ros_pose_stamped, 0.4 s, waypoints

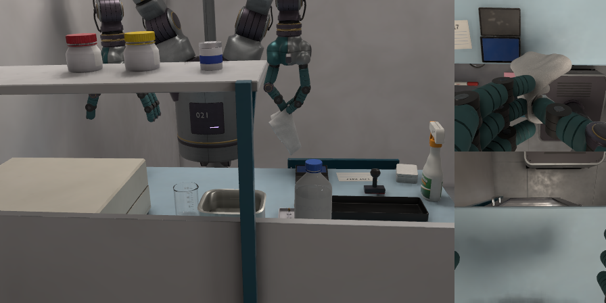R 554 -226 223, 0 0 -100, 0 100 0, 202, tips 0 -119 232, 37 116 235, 0 116 235, -37 116 235. L 493 359 232, 1 -1 -100, 1 -100 1, 3, tips 0 18 231, 37 -5 233, 0 -13 235, -37 -4 233. Camera 2115 396 623, -93 -15 -33, -14 99 -4
right_pose: {position: {x: 0.5539, y: -0.2255, z: 0.2229}, orientation: {x: 0.000, y: -1.000, z: 0.000, w: 0.001}}
right_gripper: {position: 0.2017}
right_thumb: {thumb_x: 0.0000, thumb_y: -0.1191, thumb_z: 0.2320}
right_index: {index_x: 0.0368, index_y: 0.1164, index_z: 0.2347}
right_middle: {middle_x: 0.0000, middle_y: 0.1164, middle_z: 0.2347}
right_ring: {ring_x: -0.0368, ring_y: 0.1164, ring_z: 0.2347}
left_pose: {position: {x: 0.4932, y: 0.3592, z: 0.2323}, orientation: {x: 1.000, y: 0.005, z: 0.003, w: 0.005}}
left_gripper: {position: 0.0030}
left_thumb: {thumb_x: 0.0000, thumb_y: 0.0180, thumb_z: 0.2315}
left_index: {index_x: 0.0368, index_y: -0.0052, index_z: 0.2328}
left_middle: {middle_x: 0.0000, middle_y: -0.0133, middle_z: 0.2353}
left_ring: {ring_x: -0.0368, ring_y: -0.0038, ring_z: 0.2328}

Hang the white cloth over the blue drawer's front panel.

right_pose: {position: {x: 0.5540, y: -0.2254, z: 0.2229}, orientation: {x: 0.000, y: -1.000, z: 0.001, w: 0.000}}
right_thumb: {thumb_x: 0.0000, thumb_y: -0.1190, thumb_z: 0.2321}
right_index: {index_x: 0.0368, index_y: 0.1163, index_z: 0.2347}
right_middle: {middle_x: 0.0000, middle_y: 0.1163, middle_z: 0.2347}
right_ring: {ring_x: -0.0368, ring_y: 0.1163, ring_z: 0.2347}
left_pose: {position: {x: 0.4187, y: 0.4883, z: 0.2279}, orientation: {x: 1.000, y: 0.003, z: 0.000, w: 0.000}}
left_gripper: {position: 0.0000}
left_thumb: {thumb_x: 0.0000, thumb_y: 0.0105, thumb_z: 0.2285}
left_index: {index_x: 0.0369, index_y: -0.0055, index_z: 0.2330}
left_middle: {middle_x: 0.0000, middle_y: -0.0072, middle_z: 0.2332}
